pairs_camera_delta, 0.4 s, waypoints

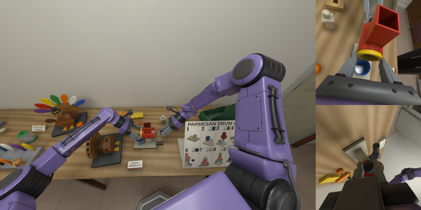R 33 168 644, -70 68 21, 5 34 -94, 27. L -113 172 640, 71 57 42, 2 58 -82, 59. Base. Camera 1547, 0 -71 -71

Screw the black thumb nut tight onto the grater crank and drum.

R: position x=-3 y=+1 z=-2 rotation rx=-1.7 ry=+1.3 rz=+0.6 grip=-8 | L: position x=+2 y=+1 z=+0 rotation rx=-0.2 ry=+0.0 rz=+0.0 grip=-10 | base forward=+0 left=+0 turn_left=+0.0
